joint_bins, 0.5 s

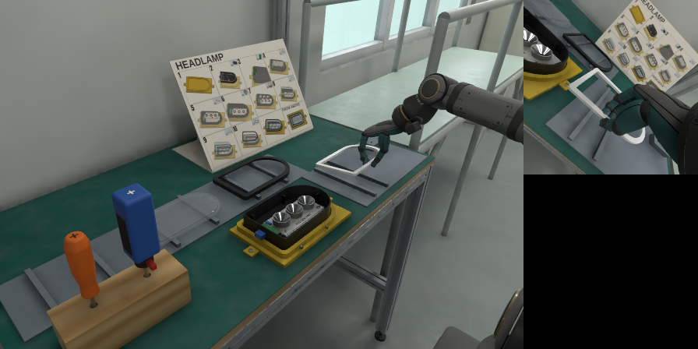R joints 92 64 82 74 -42 58 -26, 472 -335 74, -1 11 -99, 100 4 0, 4, tips 13 31 104, 20 48 105, 5 48 106. Torso joints 419. Base. Camera 115 421 507, 59 -63 -51, -73 -69 1

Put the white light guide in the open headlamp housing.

130 127 129 133 127 126 131 0 128 128 128 128 128 128 128 128 128 128 128 128 128
